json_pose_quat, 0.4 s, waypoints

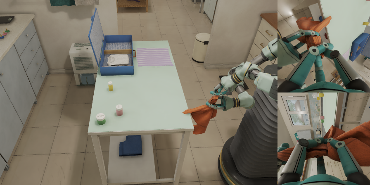R 536 -6 897, 99 -4 -9, -6 51 -86, 1, tips 0 -5 142, -1 4 143, -12 -10 145. L 519 -7 988, 53 -21 -82, 84 24 48, 25, tips 0 -14 138, -1 20 138, 27 -6 132. Base. Camera 990 952 1855, -2 -75 -66, -100 4 -1
{"right": {"position": [0.536, -0.006, 0.897], "rotation": [0.577, -0.355, 0.649, -0.347], "gripper": 0.001, "thumb": [0.000, -0.005, 0.142], "index": [-0.001, 0.004, 0.143], "middle": [-0.012, -0.010, 0.145]}, "left": {"position": [0.519, -0.007, 0.988], "rotation": [0.282, 0.611, 0.734, 0.093], "gripper": 0.025, "thumb": [0.000, -0.014, 0.138], "index": [-0.001, 0.020, 0.138], "middle": [0.027, -0.006, 0.132]}, "base": [0.000, 0.000, 0.000]}

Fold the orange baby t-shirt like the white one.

{"right": {"position": [0.536, -0.008, 0.891], "rotation": [0.576, -0.357, 0.648, -0.347], "gripper": 0.040, "thumb": [0.000, 0.014, 0.128], "index": [-0.029, -0.017, 0.112], "middle": [0.030, -0.017, 0.111]}, "left": {"rotation": [0.277, 0.612, 0.735, 0.093], "gripper": 0.049, "thumb": [0.000, -0.026, 0.126], "index": [-0.032, 0.019, 0.112], "middle": [0.032, 0.018, 0.115]}, "base": [0.047, 0.000, 0.000]}
